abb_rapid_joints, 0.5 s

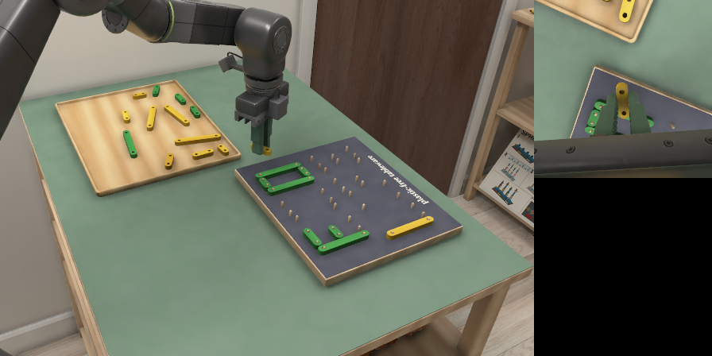R joints 8 60 49 0 71 -93, 716 -163 70, 0 0 -100, 100 -10 0, 13. Torso joints 470. Base. Camera -85 -585 654, 72 36 -59, 47 -88 3
MoveAbsJ [8.5,59.9,49.1,0.1,70.9,-93.0], vmax, fine, tool0;
g_MoveTo 12.8;
Set_torso [470.2];
Set_base [0.0,0.0,0.0];

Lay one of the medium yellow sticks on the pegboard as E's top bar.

MoveAbsJ [14.5,73.9,21.9,0.0,84.2,-72.1], vmax, fine, tool0;
g_MoveTo 0.3;
Set_base [0.0,0.2,0.0];
